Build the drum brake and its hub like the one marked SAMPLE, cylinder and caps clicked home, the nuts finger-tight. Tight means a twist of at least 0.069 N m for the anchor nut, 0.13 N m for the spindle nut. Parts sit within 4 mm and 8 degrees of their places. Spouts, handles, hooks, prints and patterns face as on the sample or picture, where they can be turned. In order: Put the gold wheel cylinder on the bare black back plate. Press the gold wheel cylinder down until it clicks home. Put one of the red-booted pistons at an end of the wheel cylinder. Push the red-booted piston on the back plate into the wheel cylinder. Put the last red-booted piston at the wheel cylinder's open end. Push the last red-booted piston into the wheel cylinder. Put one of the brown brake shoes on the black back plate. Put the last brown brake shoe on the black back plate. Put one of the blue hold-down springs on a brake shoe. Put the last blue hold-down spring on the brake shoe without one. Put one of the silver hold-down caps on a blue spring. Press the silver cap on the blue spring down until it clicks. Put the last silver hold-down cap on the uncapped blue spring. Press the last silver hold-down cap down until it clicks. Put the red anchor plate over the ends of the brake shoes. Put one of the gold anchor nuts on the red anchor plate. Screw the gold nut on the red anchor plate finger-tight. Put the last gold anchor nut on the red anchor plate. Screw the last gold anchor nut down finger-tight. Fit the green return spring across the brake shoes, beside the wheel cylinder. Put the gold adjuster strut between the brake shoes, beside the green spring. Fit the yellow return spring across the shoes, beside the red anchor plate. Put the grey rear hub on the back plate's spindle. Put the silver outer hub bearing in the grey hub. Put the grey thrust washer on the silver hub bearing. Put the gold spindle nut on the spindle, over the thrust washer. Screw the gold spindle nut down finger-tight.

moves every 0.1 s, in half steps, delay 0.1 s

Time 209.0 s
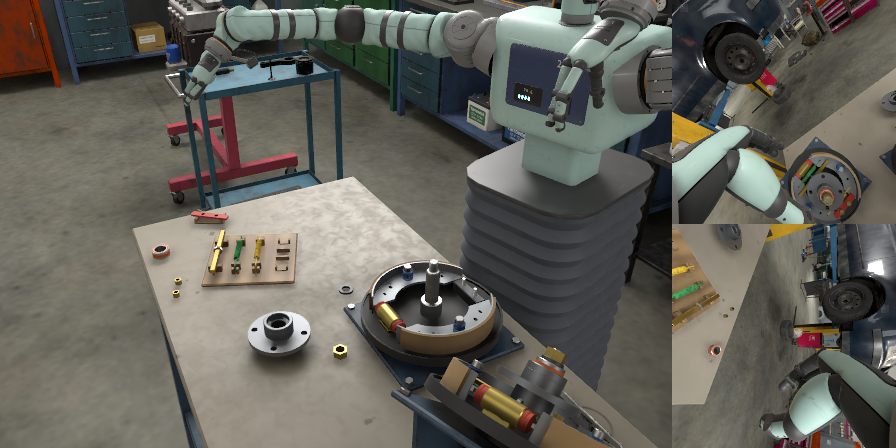C531 R412618598445582515473500404019t513517604i513562605m505537562e509586639 L576570436500600500577500563081t513510603i518411604m503410605e662556440

hold
hold
R503512500
R503530500500498500500
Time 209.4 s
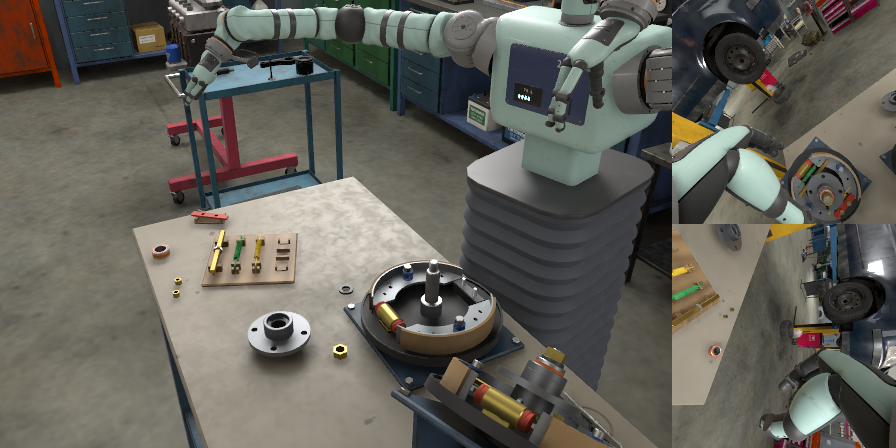C531 R412618598445582515473500404019t513517604i513562605m505537562e509586639 L576570436500600500577500563081t513510603i518411604m503410605e662556440

R503546500
R502556501
R503548502
R504532501
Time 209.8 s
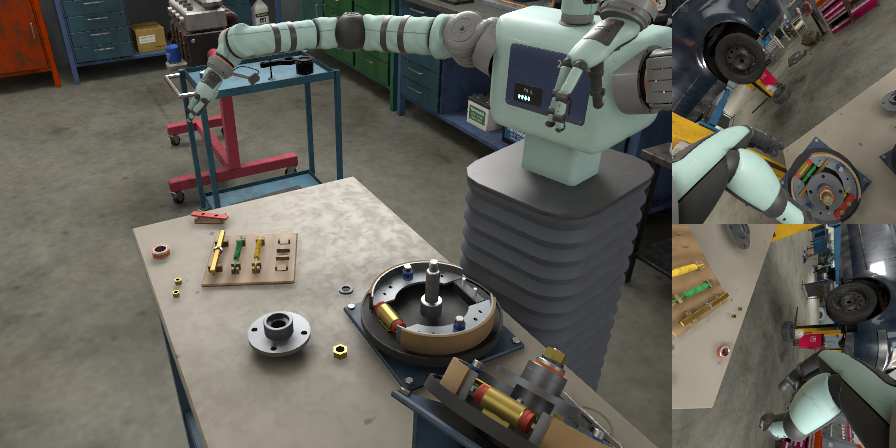C531 R412629598445582515474500403019t513517604i513562605m505537562e509590639 L576570436500600500577500563081t513510603i518411604m503410605e662556440

R503514500
hold
hold
hold
Re498500499 Le496506499
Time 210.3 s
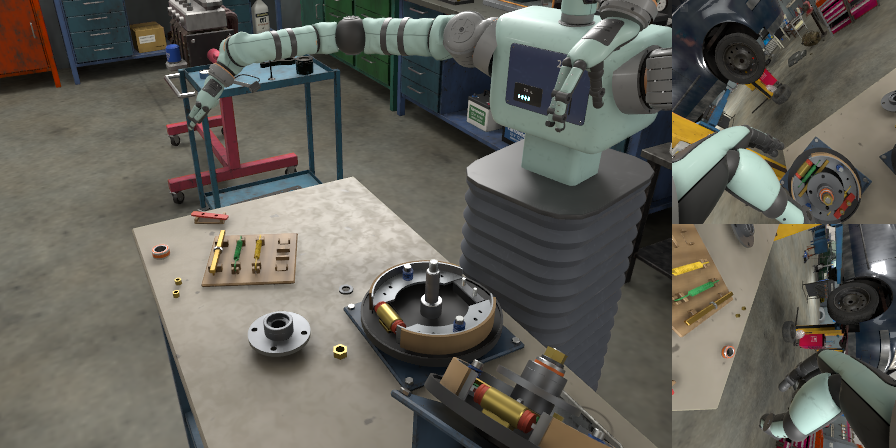C531 R412632598445582515474500403019t513517604i513562605m505537562e509593639 L576570436500600500577500563081t513510603i518411604m503410605e662556440

R503502500 L503504500
R503512500501500498500e497524498 L503514500e497518498
R503520500e497540498 L503522500e495528496
R503532500e497550500 L503534500e494540495
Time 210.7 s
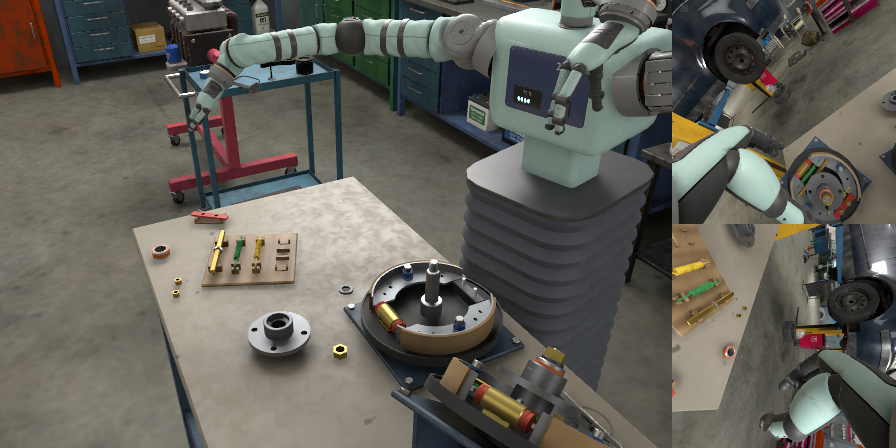C531 R412634598445582515474500404019t513517604i513562605m505537562e509595639 L576571436500600500577500563081t513510603i518411604m503410605e662557440

R503538500e499552502 L501538498e495544496
R503548500e499556502 L503548500e496548495
R502550501e497556500 L503552500501500498500e498550493
R502546501e497554500 L503548500e498548493
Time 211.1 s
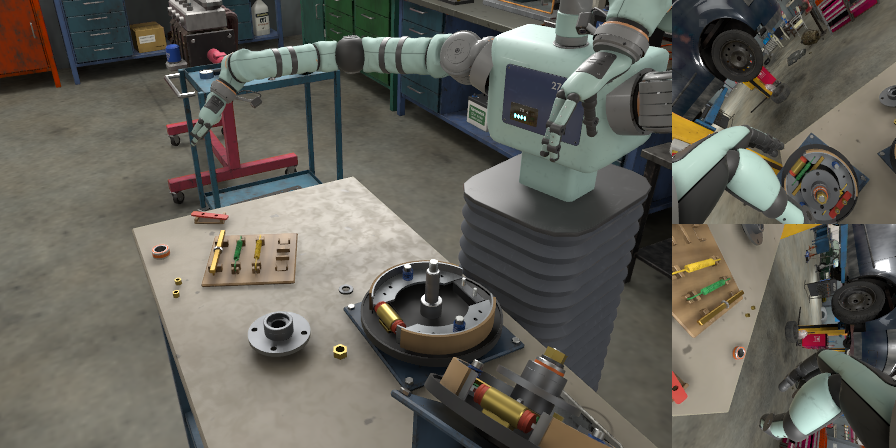C531 R412644598445582515474501404019t513517604i513562605m505537562e508606639 L575581436500600500577500563081t513510603i518411604m503410605e661567439

R503540500e497550500 L503542500e496546495
R503536500e496546502 L503538500e495546494
R504538501e496544502 L503538500e495546494
R504540501e496544502 L503540500e496546492
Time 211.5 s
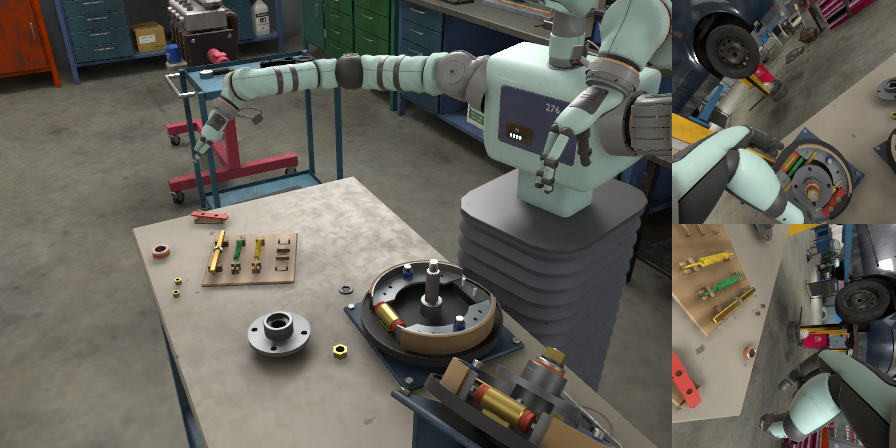C531 R412655598445582515474501404019t513517604i513562605m505537562e508617640 L575592436501600501577499563081t513510603i518411604m503410605e661578438

R502536501500500500500e497542500 L503538500e496542492
R503530500e496536499 L504532501e495538494
R503530500e496534502 L504530501e495538494
R503534500e496540502 L503536500e495542494
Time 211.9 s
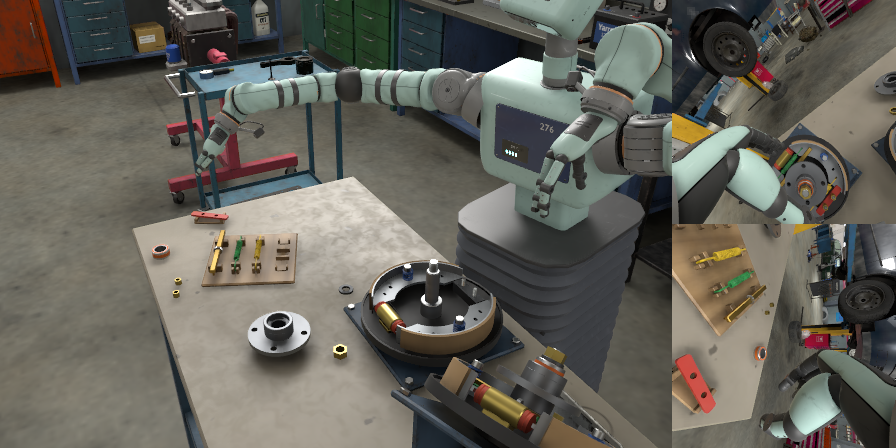C531 R412664598446582515474501403019t513517604i513562605m505537562e508626641 L575601436501600501577499563081t513510603i518411604m503410605e660587436

R503540500e496544502 L503540500e493548492
R502542501e496544502 L503544500e493550490
R502536501e496540502 L503538500e493544492
R504534501500500500500e496540502 L503536500e493544492
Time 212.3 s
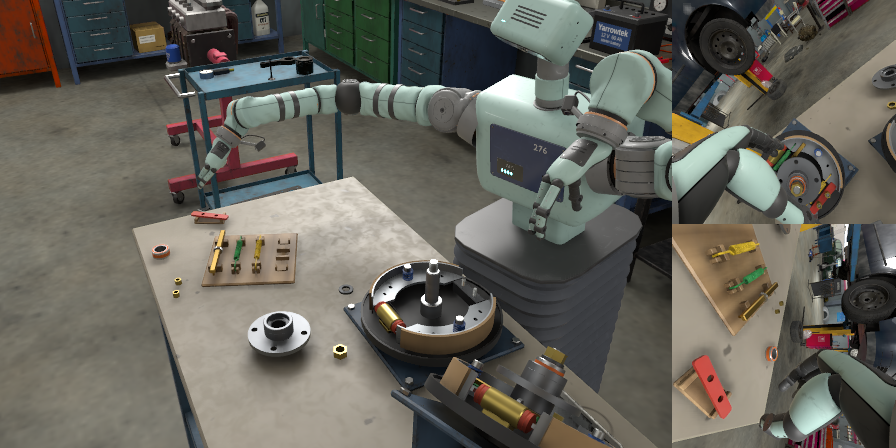C531 R412673598446582516474501403019t513517604i513562605m505537562e507635641 L575610436501600501577499563081t513510603i518411604m503410605e659597435

R504536501e496542502 L504538501e492548491
R503538500e496542502 L503540502e490550490
R502538501e496542502 L504540501e490552490
R504534501e498542503 L504536501e490552490
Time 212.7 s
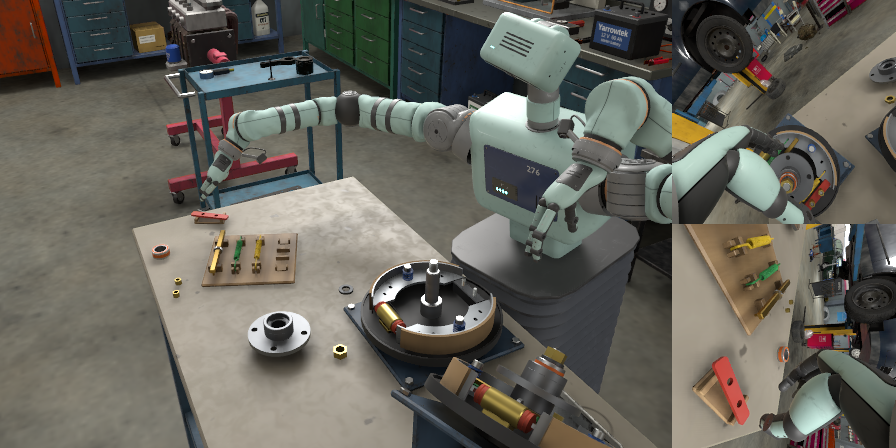C531 R412682598446583516474501404019t513517604i513562605m505537562e507643642 L575619436501600501577499563081t513510603i518411604m503410605e658607433

R504528501e498540503 L504530501e486552489
R504518501499500502500e499536502 L506520502e486544489
R504508501e499528502 L506510502499500502500e490526493
R505498504e500518500 L506500505
